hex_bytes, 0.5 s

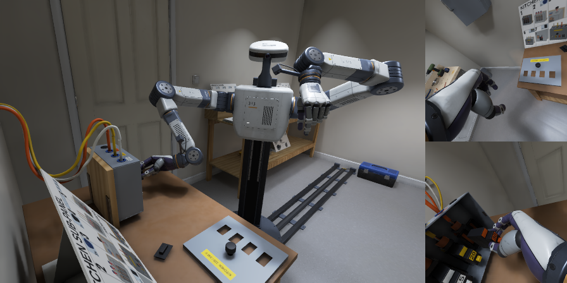R -265 399 758, -67 37 -65, -70 0 72, 18, tips 14 29 124, 23 63 126, 5 63 125, -10 42 56, -22 42 51. L 285 158 632, 0 100 0, 7 0 100, 26, tips 15 -19 125, 15 -75 125, 6 -43 74, -10 -40 66, -22 -39 59. Base. Camera 497, 1 32 95, 100 -4 0

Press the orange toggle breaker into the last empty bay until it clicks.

88280A9A37D680982BF57800800800800800800800800800800800800800800800800800800800800800BB2800800800800800800800800800800800800800800800800800800
